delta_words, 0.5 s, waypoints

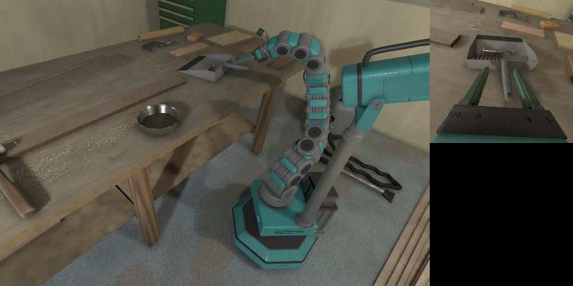R 143 452 1132, -71 52 47, 53 -4 85, 56. Camera 1363, 4 66 75, 100 -6 0

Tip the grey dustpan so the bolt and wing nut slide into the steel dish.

R right 20 down 4 away 17 tipnear 3 ccw 6 tipright 1
